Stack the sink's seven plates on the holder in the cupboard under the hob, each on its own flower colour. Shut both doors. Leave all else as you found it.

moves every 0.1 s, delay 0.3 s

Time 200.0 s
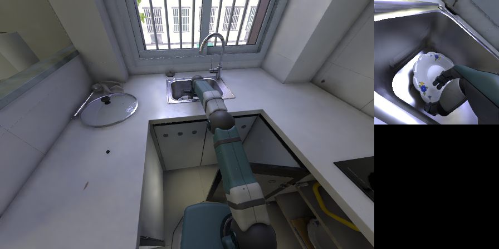C546 R508647435495597478494522597046t515516625i524577625m507577625e532587332 E506546

R500506505502500500500
R500504506504500501500
R500502507506500501500
R500501507506500501500
R500501508506500501500
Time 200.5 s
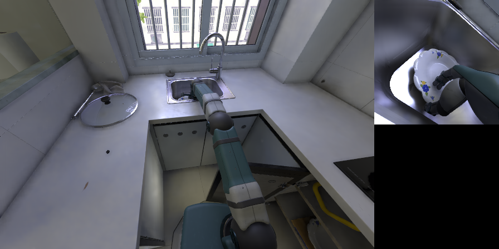C546 R508651437494598480494520598046t515516625i524577625m507577625e532588332 E506546

R499502508505500501500t500503499
R499502508505500501500
R499502507505500501500
R500501504504500501500t501504500
hold
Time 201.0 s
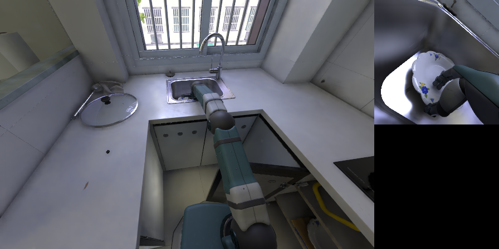C546 R508652441493599490494510599048t515514624i524577625m507577625e533586332 E506546

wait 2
Rm500501501
Rt499500500i500495500m500496500
Rt500499500m500495500
Ri500495500m500495500
Ri500496500m500495500
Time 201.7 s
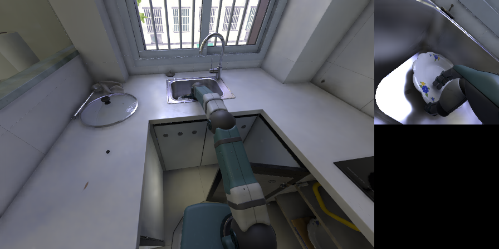C546 R508652442492599494494506600046t515517624i524577625m507577625e533585331 E506546

Ri500496500m500495500
Ri500496500m500495500
Ri500496500m500495500
Ri500496500m500495500
Ri500496500m500495500
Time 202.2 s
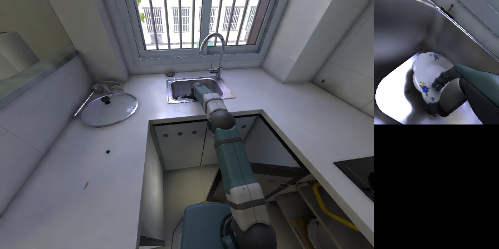C546 R508652442492599493494506600039t515516624i524569625m507569625e533585331 E506546

Ri500495500m500495500
Ri500495500m500501500
Ri500495500m500501500
Ri500495500
Rt500507500i499498499m500496499
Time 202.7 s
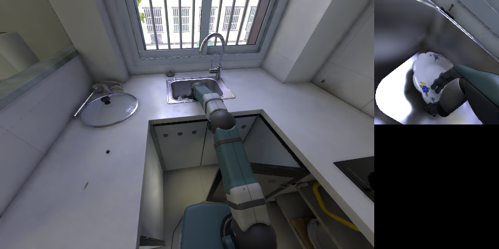C546 R507652442492599494494506600033t515515624i524563625m507564626e533585331 E506546

Rt501518497i498494497m499492497
Rt502527494i498490496m499488495
R500498501t502528494i498488496m499488495
R500496502500500500500t502527494i498487496m499487495
R500494503500500500500t502525494m499486494
